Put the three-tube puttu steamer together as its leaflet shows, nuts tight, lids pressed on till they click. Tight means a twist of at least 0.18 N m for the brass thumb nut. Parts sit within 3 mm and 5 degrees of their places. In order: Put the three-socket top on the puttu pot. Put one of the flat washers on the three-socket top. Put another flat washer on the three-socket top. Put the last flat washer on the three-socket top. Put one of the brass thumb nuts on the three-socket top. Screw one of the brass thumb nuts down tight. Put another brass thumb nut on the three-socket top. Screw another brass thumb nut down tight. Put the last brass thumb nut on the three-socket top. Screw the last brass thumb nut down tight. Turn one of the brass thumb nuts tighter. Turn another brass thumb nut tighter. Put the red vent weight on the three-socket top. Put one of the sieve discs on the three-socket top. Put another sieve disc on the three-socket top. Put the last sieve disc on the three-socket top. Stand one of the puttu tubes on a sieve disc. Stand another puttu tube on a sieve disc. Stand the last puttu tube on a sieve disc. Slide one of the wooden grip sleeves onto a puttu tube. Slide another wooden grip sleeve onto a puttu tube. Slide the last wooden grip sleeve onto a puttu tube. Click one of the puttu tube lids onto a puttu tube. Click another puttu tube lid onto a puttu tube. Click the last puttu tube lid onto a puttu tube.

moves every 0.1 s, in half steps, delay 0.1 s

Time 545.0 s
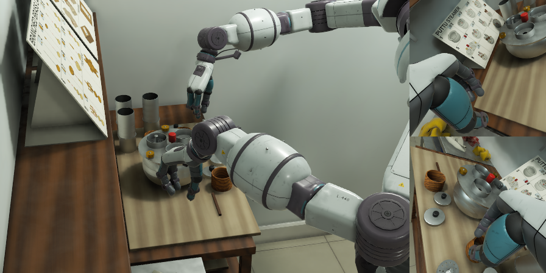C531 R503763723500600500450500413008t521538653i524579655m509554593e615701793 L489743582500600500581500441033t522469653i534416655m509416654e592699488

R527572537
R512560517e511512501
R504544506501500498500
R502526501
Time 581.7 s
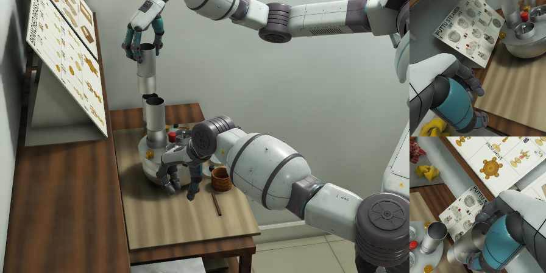C531 R461691689499600500424500435049t521523653i534592654m509592654e565692754 L489744582500600500581500441033t522469653i534416655m509416654e592699488

R545418430
R545420430
R546418429
R546416429
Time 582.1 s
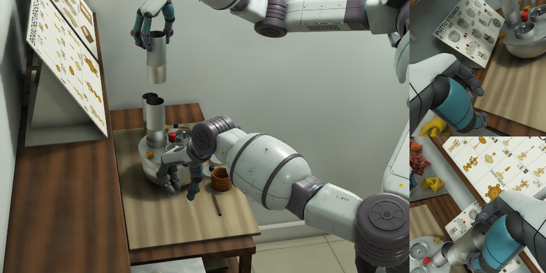C531 R470674675499600500424499435049t521523653i534592654m509592654e560685750 L489743582500600500581500441033t522469653i534416655m509416654e592699488

R548422429501500498500
R547424427
R546438429
R534498445
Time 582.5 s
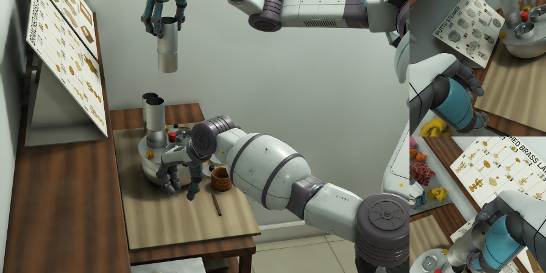C531 R479660660500600500424500435049t521523653i534592654m509592654e555678743 L489744582500600500581500441033t522469653i534416655m509416654e592699488

R520564470
R506612492
R499614502
R501614503
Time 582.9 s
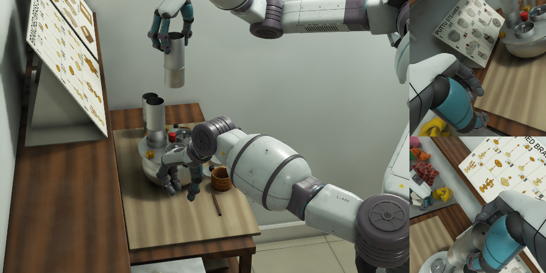C531 R482676656500600501424500435049t521523653i534592654m509592654e558689744 L488744582500600500581500441033t522469653i534416655m509416654e592700488

R503616499
R503616497
R501614498e536560517
R499610502e537554515
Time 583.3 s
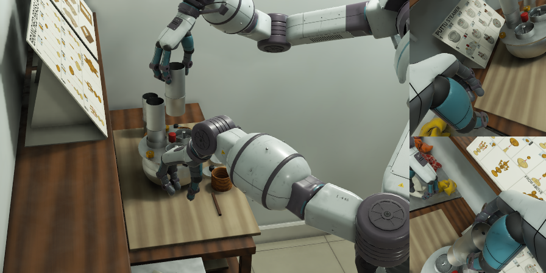C531 R482700656500600500424500435049t521523653i534592654m509592654e565703747 L489744582500600500581500441033t522469653i534416655m509416654e592699488

R499604502e534550511
R500588500
R502574501
R500552500
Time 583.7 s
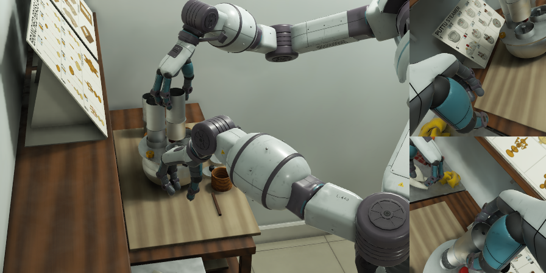C531 R482718656500600500424500435049t521523653i534592654m509592654e571712749 L489744582500600500581500441033t522469653i534416655m509416654e592699488

R500534500
R500516500
hold
hold
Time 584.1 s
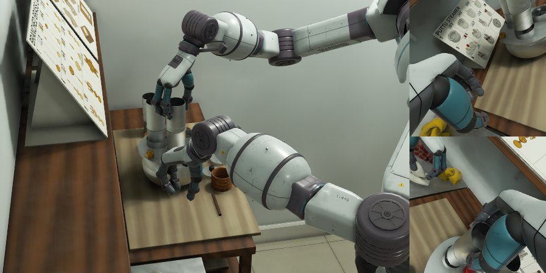C531 R482723656500600500424500435049t521523653i534592654m509592654e573714749 L489744582500600500581500441033t522469653i534416655m509416654e592699488

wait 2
R501508498
R501516498499500497500
R501522498
R498518499
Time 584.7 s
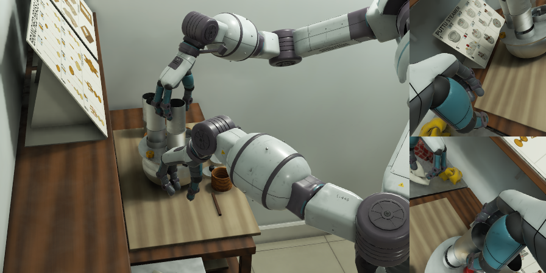C531 R482725656501600500424501435049t521523653i534592654m509592654e573715749 L489744582500600500581500441033t522469653i534416655m509416654e592699488

R500518500
R500520500
R500522500
R500520500
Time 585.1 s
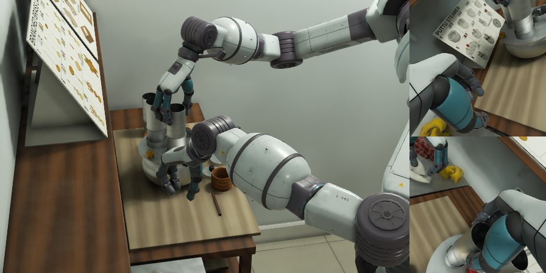C531 R482729656501600500424501435049t521523653i534592654m509592654e574717748 L489744582500600500581500441033t522469653i534416655m509416654e592699488

R500512500
hold
hold
hold
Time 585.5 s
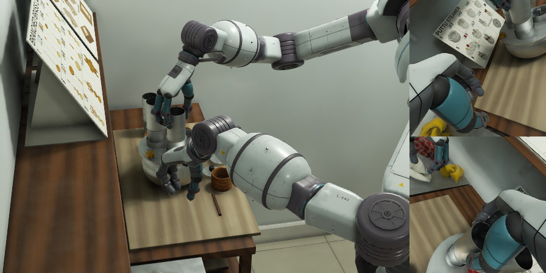C531 R482731656501600500424501435049t521523653i534592654m509592654e575718748 L489744582500600500581500441033t522469653i534416655m509416654e592699488

hold
R500504500t500511498i499494499m500495499
Rt499500500i500499500m500499500
Rt500499500i500501500m500501500
hold
Rt501500500i500501500m500501500
Ri500501500m500501500
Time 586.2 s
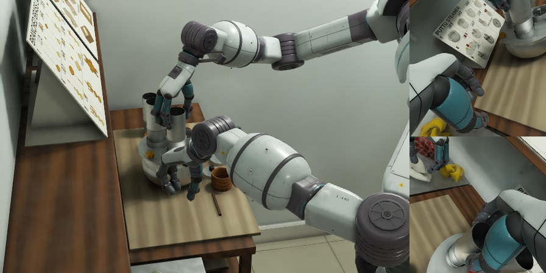C531 R482731656501600500424501435054t521520653i534594654m509594654e575718748 L489744582500600500581500441033t522469653i534416655m509416654e592699488

Rt500496500i500505500m500505500
Rt500493500i499508500m500508500
Rt500494500m500506500
Rt500498500i500503500
hold
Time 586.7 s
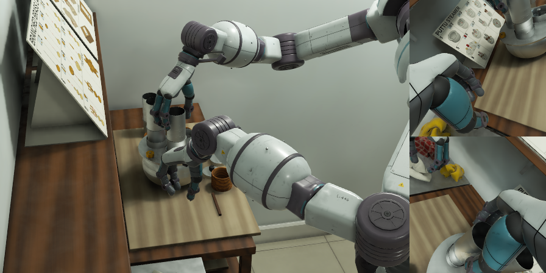C531 R482731656501600500424501435067t521515653i534602654m509602654e575718748 L489744582500600500581500441033t522469653i534416655m509416654e592699488

Ri500499500
R500488500
R500470500
R499444502
R497424507
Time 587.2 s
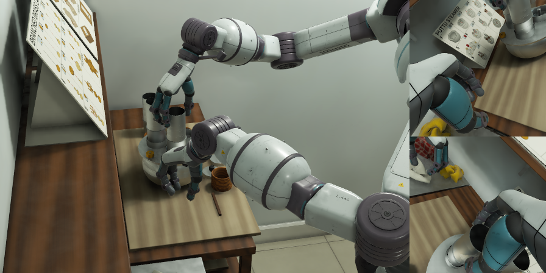C531 R482726656501600500424501435066t521515653i534601654m509602654e573715748 L489744582500600500581500441033t522469653i534416655m509416654e592699488

R490414526500502500500
R480416557500506500500
R472444590500508500500
R464482611500510500500
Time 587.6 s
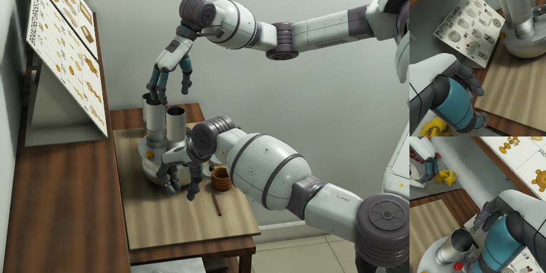C531 R478710666500600500422500437066t521515653i534601654m509602654e571707752 L489744582500600500581500441033t522469653i534416655m509416654e592699488

R460520620500510500500
R459536622500510500500
R460540620500512500500e536500545
R461542619500512500500e534498542
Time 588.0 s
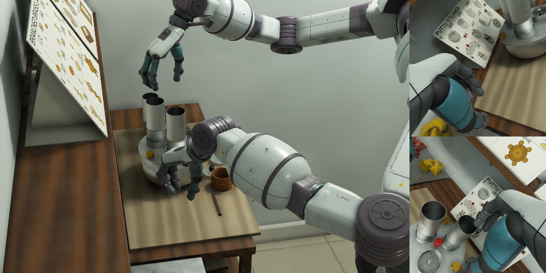C531 R471716691501600500418501443066t521515653i534601654m509602654e578707762 L489744582500600500581500441033t522469653i534416655m509416654e592699488

R462540617499512502500
R461542619501510503500
R461544619502512501500
R462548617502512501500
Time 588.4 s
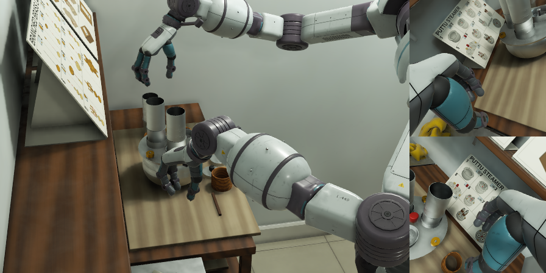C531 R463724715501600499414500449066t521515653i534601654m509602654e583707768 L489743582500600500581500441033t522469653i534416655m509416654e592699488

R466560608502510501500
R471570592501510503500
R478576567501508503500
R485576542
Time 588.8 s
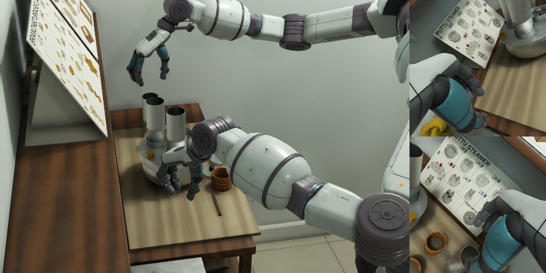C531 R457737734500600499411500455066t521515653i534601654m509602654e586709769 L489744582500600500581500441033t522469653i534416655m509416654e592699488

R493564519
R498546505
R500528500
hold
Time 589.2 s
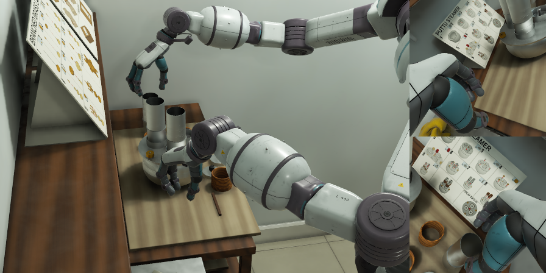C531 R456747736500600500410500456066t521515653i534601654m509602654e588713768 L489744582500600500581500441033t522469653i534416655m509416654e592699488

R500504500
hold
hold
R500516500
R499532502500502500500
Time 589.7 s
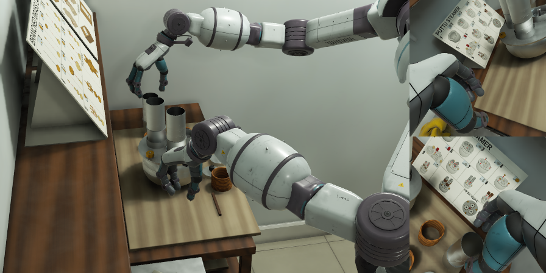C531 R456748737500600500410500456066t521515653i534601654m509602654e588713768 L489744582500600500581500441033t522469653i534416655m509416654e592699488

R499548502e506510496
R499550502e504512495
R500542500500500500500e504512495
R501538498
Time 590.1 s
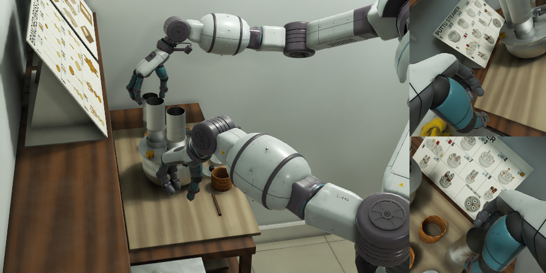C531 R456757737500600500410500456066t521515653i534601654m509602654e589716767 L489743582500600500581500441033t522469653i534416655m509416654e592699488

R500518500
hold
R500500500
hold
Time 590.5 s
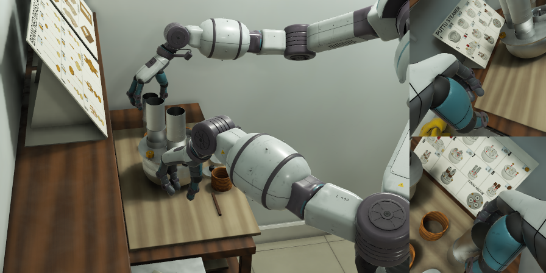C531 R456760737500600500410500456066t521515653i534601654m509602654e589717766 L489743582500600500581500441033t522469653i534416655m509416654e592699488

hold
R500500500
Rt500502500i500498500m500498500
Rt500505500i500495500m500495500
Rt500505500i500495500
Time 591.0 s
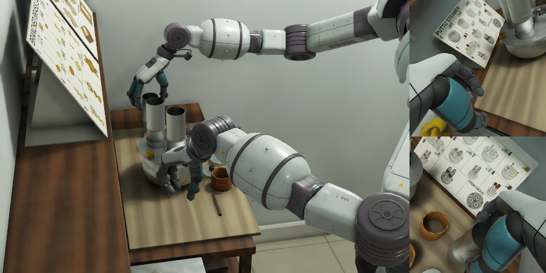C531 R456760737500600500410500456064t521516653i534600654m509601654e589717766 L489744582500600500581500441033t522469653i534416655m509416654e592699488

Rt500504500i500495500m500495500
Rt500504500i500495500m500495500
Ri500495500m500495500
Rt500499500i500501500m500495500
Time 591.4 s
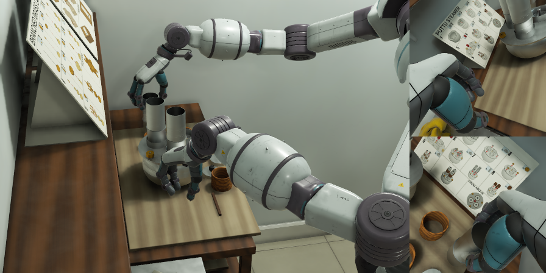C531 R456760737500600500410500456053t521520653i534594655m509594654e589717766 L489744582500600500581500441033t522469653i534416655m509416654e592699488

Rt500504500i500499500m500499500
Rt501513498i499495499m500496498
Rt502521497i499490499m499493498
R500498500t501521496i499490498m499491497
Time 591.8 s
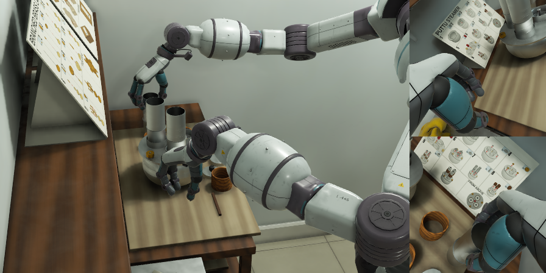C531 R456760737500600500410500456051t522522653i533593654m509593654e589717766 L489744582500600500581500441033t522469653i534416655m509416654e592699488

R500482500t501521496i499488498m500489497
R500464500
R501440498
R505426494500502500500
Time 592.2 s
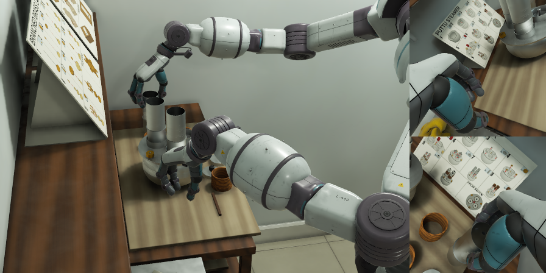C531 R456756737500600500410500456049t521523653i534593654m509593654e589715768 L488743582500600500581500441033t522469653i534416655m509416654e592699488

R511408481500512500500
R518402464501524498500
R530408443501538498500
R538420427500546500500
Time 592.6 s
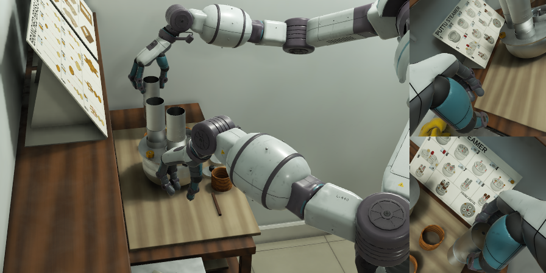C531 R459738732500600500406500467049t521523653i534593654m509593654e589711770 L489744582500600500581500441033t522469653i534416655m509416654e592699488

R546442413500550500500
R550456404501550498500
R553466399501550498500
R554470397501550498500
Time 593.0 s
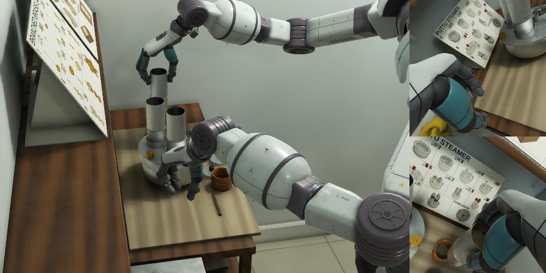C531 R468726715500600500400500501049t521523653i534593654m509593654e587713767 L489744582500600500581500441033t522469653i534416655m509416654e592699488

R555472395501550498500e459512446
R555472395501548498500
R553476399503546497500
R550486406502544496500
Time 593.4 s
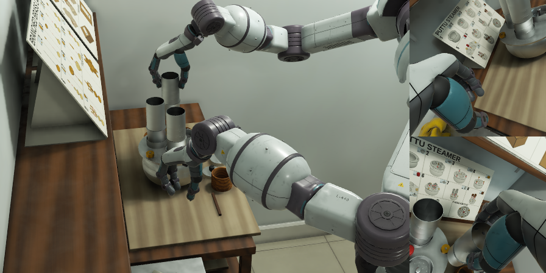C531 R479720694499600499406499535049t521523653i534593654m509593654e579716755 L489743582500600500581500441033t522469653i534416655m509416654e592699488

R541498420502536496500
R531510437502526496500
R519520463
R510524483
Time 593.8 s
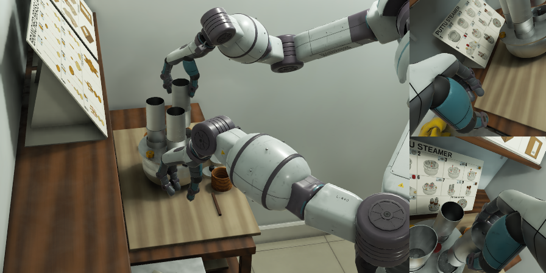C531 R486720679499600499417500556049t521523653i534593654m509593654e573720744 L489744582500600500581500441033t522469653i534416655m509416654e592699488

R504516495501500498500
R501506498
hold
hold
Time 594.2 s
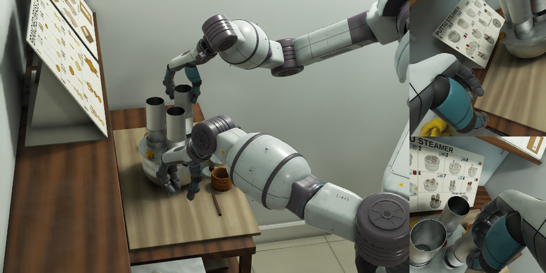C531 R487723678500600499417500556049t521523653i534593654m509593654e574721743 L489743582500600500581500441033t522469653i534416655m509416654e592699488

hold
R503508499
R503516499499500502500
R503520499t503521496m499490498e509508509
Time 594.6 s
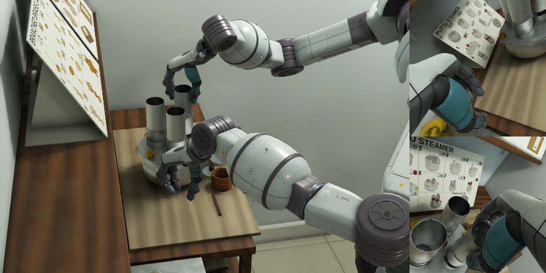C531 R487724678500600499417500556049t521523653i534593654m509593654e575722743 L489744582500600500581500441033t522469653i534416655m509416654e592699488

R500518500499500502500
R500518500
R500522500
R500522500
